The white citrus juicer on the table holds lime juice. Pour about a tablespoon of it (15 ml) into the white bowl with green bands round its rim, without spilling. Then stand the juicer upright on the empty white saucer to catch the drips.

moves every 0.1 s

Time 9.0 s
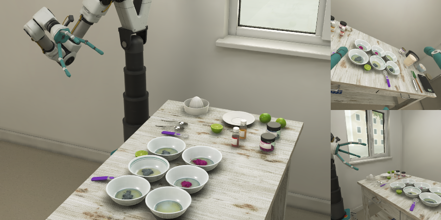C525 R415666746563538432429492430175t500404700i583548700m417548700e374702858

R501499501
R502499500
R505498500500500498500
R510496498501500494500e501501498
R517494497503500490500e501502499
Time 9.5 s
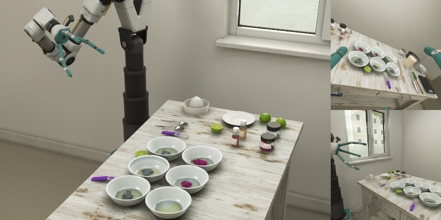C525 R416666745564536432429495430175t500404700i583548700m417548700e374703858

R524492496504501485500e503502499
R531489495506501480500e505503499
R537487495508501474500e508505500
R542484495511500469500e509506499
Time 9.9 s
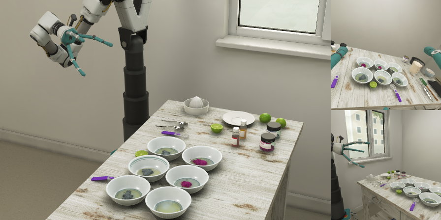C525 R425662744570526433429514431175t500404700i583548700m417548700e375703858

R545482495513500464500e511507500
R548478495517499459500e512508500
R548476496520498455500e514509500
R548474496524497450500e515509500
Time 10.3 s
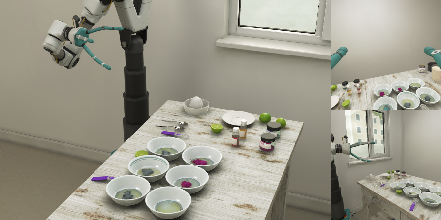C525 R443653742578501437450561439175t500404700i583548700m417548700e379706859

R545474496528496447500e516510501
R542476495533494443500e518510501
R538480494538492440500e520510501
R535486492542490438500e521511502
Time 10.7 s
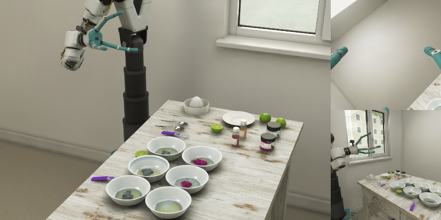C525 R456644740574474437508595470175t500404700i583548700m417548700e384709859

R532494489546489436500e522511503
R530505487550488435500e523511504
R531518486553487435500e523510505
R533532488556487435500e523509505
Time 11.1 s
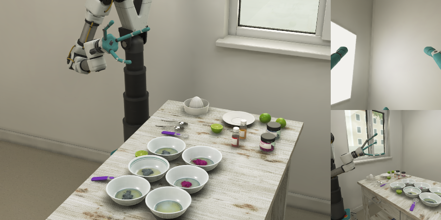C525 R464644735560462429568571519175t500404700i583548700m417548700e391712860

R536542491557488435500e522508505
R537546496558489436500e520508504
R540550502558490437500e518506502
R545558510560491441500e516505501
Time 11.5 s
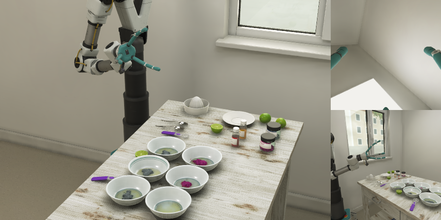C525 R478662732545478413582470550175t500404700i583548700m417548700e400715863

R550565520560493445500e515504500
R555569532561495449500e514504499
R558571544561497455500e512504499
R559568556560499460500e512503498
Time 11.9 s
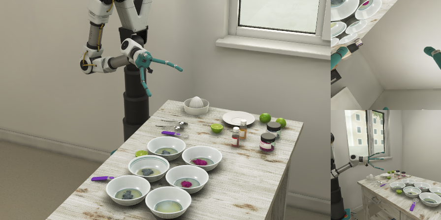C525 R496688742547514413541409508175t500404700i583548700m417548700e406717864

R558564566558500467500e511503498
R555559575555501473500e511503498
R550552580552501479500e510503498
R543545583549502484500e510502498
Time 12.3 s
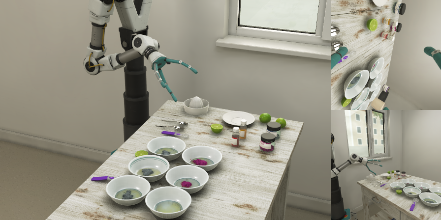C525 R515710768556547432510415449175t500404700i583548700m417548700e411718865

R535538582545502489500e509502498
R528532579540502493500e508502498
R521525573535501496500e507502498
R516519566529501499500e507501498
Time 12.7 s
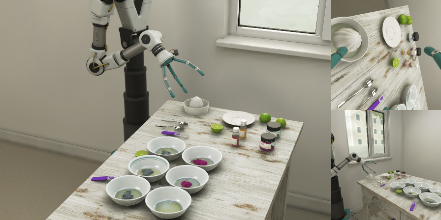C525 R525723795560568457502446416175t500404700i583548700m417548700e414718866

R511514557524501501500e506501498
R507510548520501502500e505501498
R504507537515501501500e503500499
R503504526510500501500e502500499
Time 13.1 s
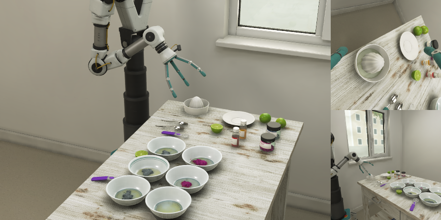C525 R527727812558576472501465406175t500404700i583548700m417548700e416719866

R501502514506500501500e501500499
Re501500498
hold
hold
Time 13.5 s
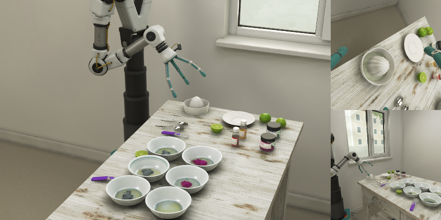C525 R528727814558578475501469405175t500404700i583548700m417548700e417719866

hold
hold
R501499501
R501498502
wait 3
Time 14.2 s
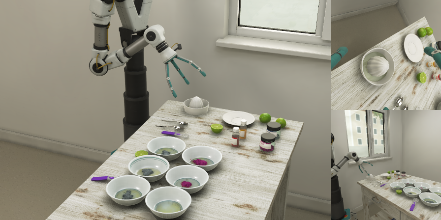C525 R528727814558578475501469405175t500404700i583548700m417548700e417719866

hold
R500500499499496500500t500505500i495497500m505497500
R500501496499492500500t500511500i490495500m510495500
R500502492500486500500t500512500i490494500m510494500
R501503489500481500500t500504501i495497501m505497501
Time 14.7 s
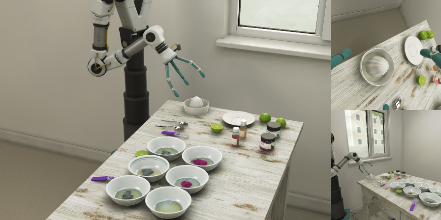C525 R528728813559578479508468406158t500414700i574543700m426543700e415719861

R501505488500478500500t500517503i479487504m521487504
R502506488500476500500t500502500i497499500m503499500
R502507490500476500500t500515501i482490502m518490502
R503508491500476500500t500493498i510506497m490506497
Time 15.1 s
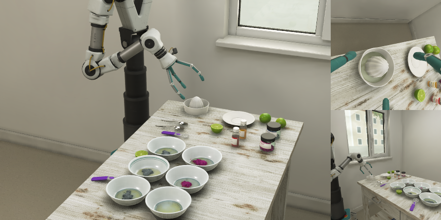C525 R529730810563578495533468411136t500423701i563537702m437537702e411718846

R504510492500477500500
R505511492500477500500t500491498
R506514494500477500500
R506517495500477500500
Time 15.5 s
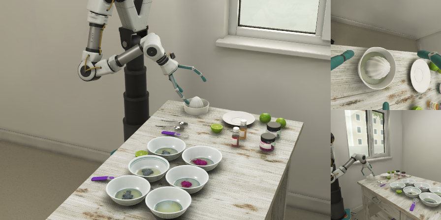C525 R530734808561578512556468423150t500418700i570541700m430541700e409714832

R508522497500478499500
R510527499500480499500
R511528502500486500500
R510526504
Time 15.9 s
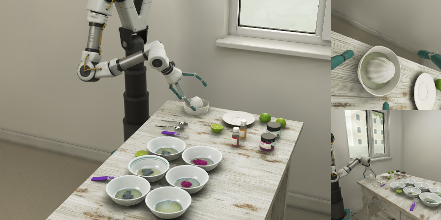C525 R533743808557578526572468438151t500418700i571541700m429541700e410712822

R507519505500497500500
R504511504
hold
hold
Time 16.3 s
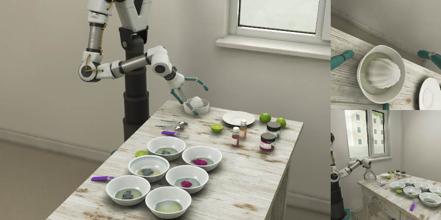C525 R535748809556578528574468440151t500418700i571541700m429541700e411712823

hold
hold
Ri485492502
Ri480488503
Ri481489502
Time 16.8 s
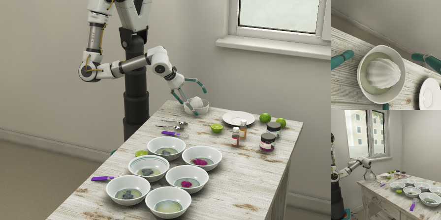C525 R535748809556578528574468440139t500418700i555532702m429541700e411712823

Ri487492500
Ri491495499
Ri492496498
Ri494497498
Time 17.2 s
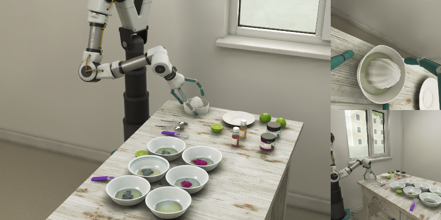C525 R535748809556578528574468440130t500418700i543525701m429541700e411712823

hold
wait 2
R504500500t500505500i496497500m504498500
R506501498
R506501499t500505500i496497500m504498500
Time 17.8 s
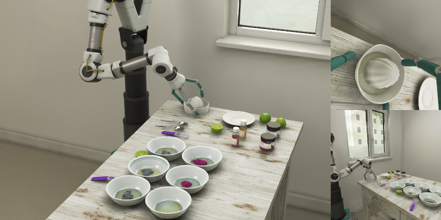C525 R536748809557578528574468440121t500422700i538522700m432539700e412712823

Rt500505500i496497500m504498500
R501500501t500505500i495498500m504498500
Rt500505500i495498500m504497500
Rt500505500i495498500m504497500
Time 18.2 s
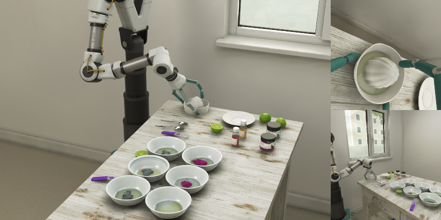C525 R536749808556578528574468440108t500428699i532519700m437536700e413712822

Rt500505500i495497500m504497500
Rt500505500i495497500m504498500
Rt500505500i495497500m504498500
Rt500501500i495497500m504498500
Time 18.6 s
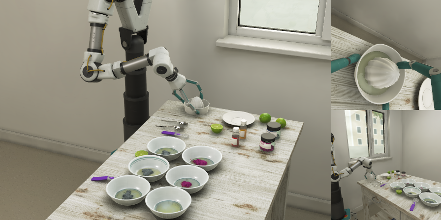C525 R536749808556578528574468440097t500434699i526515700m442534700e413712822

Rt500499500i495497500m504498500
Ri495497500m500499500
Rt500509500i490494497m510494500
Rt500526500i473485490m530483499
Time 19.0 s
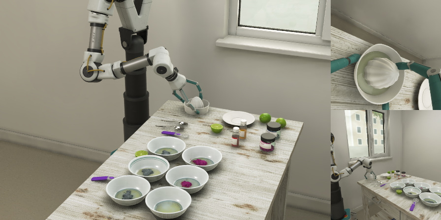C525 R537749808557578528573468440094t500433699i524514700m442533699e413712822

Rt500540496i458476479m548473493
Rt500542496i455474477m553470491
Ri455473477m552469491
Rt500539496m552468491
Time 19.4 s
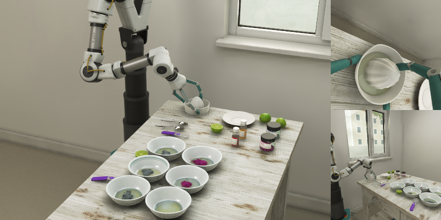C525 R536749808556578528574468440090t500438699i522515699m444534699e413712822

hold
hold
R500498502
R500496502
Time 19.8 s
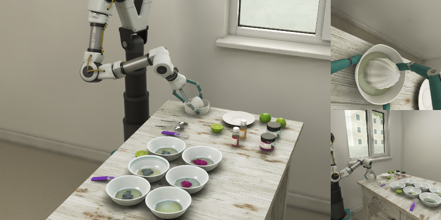C525 R536749808556578528574468440090t500437699i522515699m444534699e413712822

R500492501
R500487501
R500481501
R500479501
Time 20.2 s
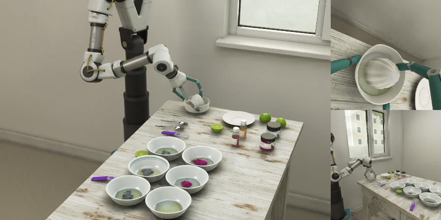C525 R536746808556578528574468440090t500437699i522514699m444533699e413712821

R500478501
R500481501
R499486502
R500491502
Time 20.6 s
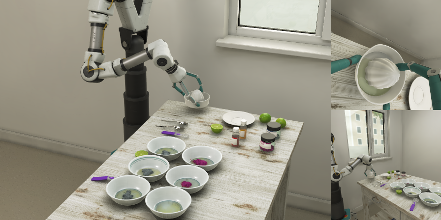C525 R536739808556578528573468440090t500437699i522514699m444534699e414711820

hold
R500497501
hold
hold
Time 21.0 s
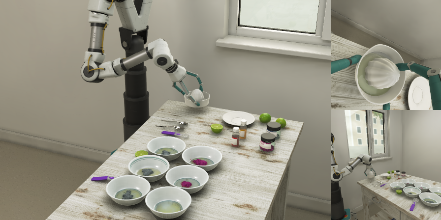C525 R537739808556578528574468440090t500437699i522514699m444534699e414711819

hold
R499498501500501500500
R499498500
R497497498500502500500
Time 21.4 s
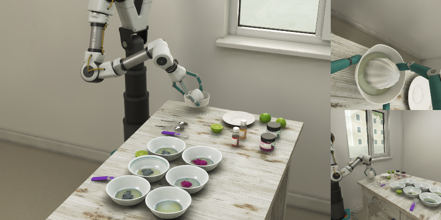C525 R536738808557578528573468440090t500437699i522514699m444533699e414711819

R495496496500502500500
R491495491500504500500
R487494487500505500500
R481492480500507500500i455473477m553469490e484498501
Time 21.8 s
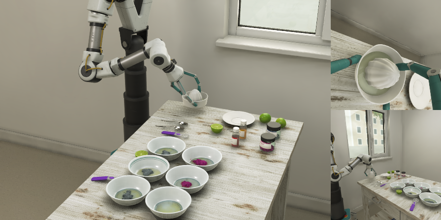C525 R533737804558578525570468436090t500437699i522514699m444534699e412711819

R477491475500509500500
R471490467500511500500
R467489462499512500500
R463489456499512500500
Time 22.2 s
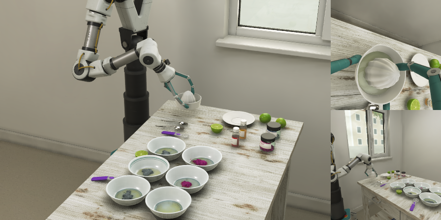C525 R524734792561578518562468428090t500438699i522515699m444534699e405710820

R461490453499513500500
R460491451500513500500e473490499
R460491449500513500500e476490500
R460492448500513500500e479490499
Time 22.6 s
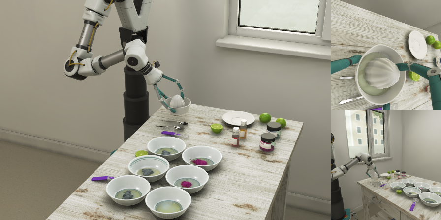C525 R512732777563577510552468420090t500438699i522515699m444534699e395706819

R460493447499513500500e480489497
R460494447499513500500e483490496
R461495447499512500500e485491495
R461495446499512500500e489491493
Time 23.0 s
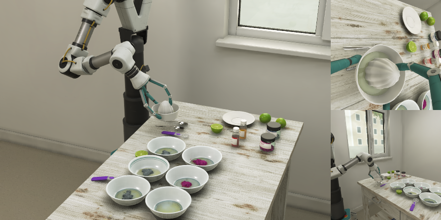C525 R498730758563577500539468414090t500438699i522515699m444534699e389703818

R462495446499512500500
R463496445499513501500
R464496445499513501500
R465497444500513501500
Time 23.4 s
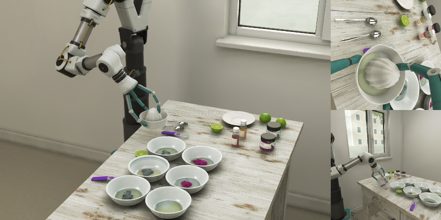C525 R484730736562578490525468409090t500438699i522515699m444534699e387700815

R466497443500513500500i455474478m553470491
R467498442499513500500
R469498443499513500500
R470498442499513501500
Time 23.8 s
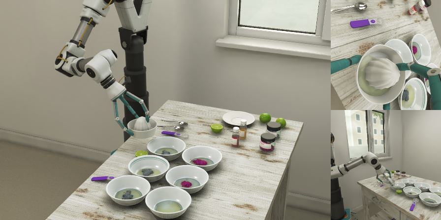C525 R474730718561577482513468406090t500438699i522515699m444534699e387697809

R472499442498514501500
R475500441497515502500
R479501440496515503500
R484500440496516504500
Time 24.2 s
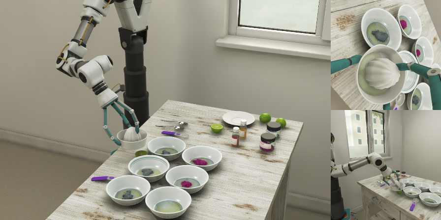C525 R464731694555578469497466406090t500438699i522515699m444534699e391693802

R488501441495516505500
R494501444495516505500
R499502448495516505500
R505502455496515504500
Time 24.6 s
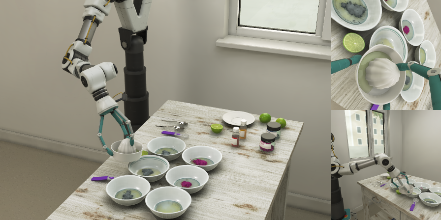C525 R461732673543579457482461410090t500438699i522515699m444534699e399690792

R510502462497514504500
R513501470498512503500
R513500477498510502500
R510500485499507501500
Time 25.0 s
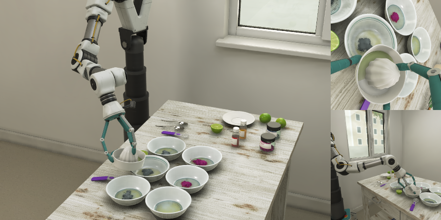C525 R464733662534580450471459414090t500438699i522515699m444534699e410687786

R508499491499505500500
R505498495499503500500
hold
hold
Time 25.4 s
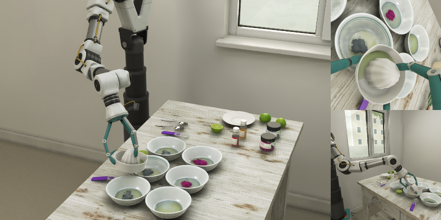C525 R466734659533579449468458415090t500438699i522515699m444534699e415687785

hold
hold
hold
hold
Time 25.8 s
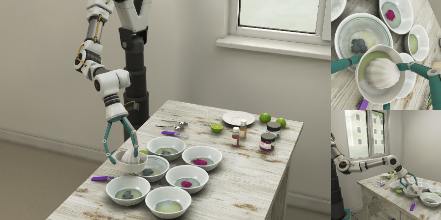C525 R466734659533579448468458415090t500438699i522515699m444534699e415687785

R500497503
hold
Ri455475478m552469490
hold
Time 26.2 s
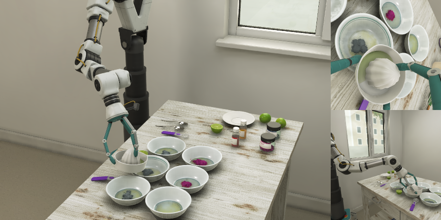C525 R466734659533579448468458415090t500438699i522515699m444534699e415687785

R499497502
hold
hold
R502496502500501502500
